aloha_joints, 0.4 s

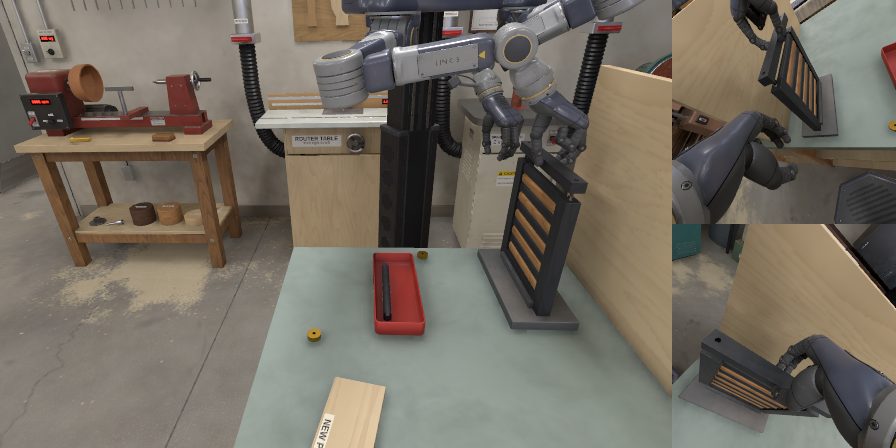R joints 47 82 -82 100 89 -63 -8, 478 -91 310, -1 0 -100, 51 86 -1, 21, tips 15 26 124, 23 62 125, 6 63 125, -10 43 56, -22 42 51. L joints -15 106 -116 132 65 -92 149, 254 3 247, -1 0 -100, -100 0 1, 33, tips 15 -23 124, 23 -71 125, 6 -70 125, -10 -41 66, -22 -39 59. Torso joints 691. Base. Camera 973 -790 578, -80 37 -47, 44 90 -3
[-0.254, 1.850, -2.019, 2.298, 1.132, -1.599, 2.604, 0.34, 0.015, -0.023, 0.124, 0.023, -0.071, 0.125, 0.006, -0.070, 0.125, -0.010, -0.041, 0.066, -0.022, -0.039, 0.059, 0.820, 1.436, -1.427, 1.752, 1.551, -1.106, -0.134, 0.22, 0.015, 0.026, 0.124, 0.023, 0.062, 0.125, 0.006, 0.063, 0.125, -0.010, 0.043, 0.056, -0.022, 0.042, 0.051, 0.691, 0.000, 0.000, 0.000]

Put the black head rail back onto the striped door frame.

[-0.254, 1.851, -2.018, 2.298, 1.133, -1.599, 2.604, 0.35, 0.015, -0.023, 0.124, 0.023, -0.071, 0.125, 0.006, -0.070, 0.125, -0.010, -0.041, 0.065, -0.022, -0.039, 0.059, 0.829, 1.413, -1.471, 1.754, 1.524, -1.068, -0.143, 0.06, 0.016, 0.045, 0.119, 0.022, 0.052, 0.122, 0.006, 0.053, 0.122, -0.011, 0.043, 0.055, -0.022, 0.042, 0.051, 0.691, 0.000, 0.000, 0.000]
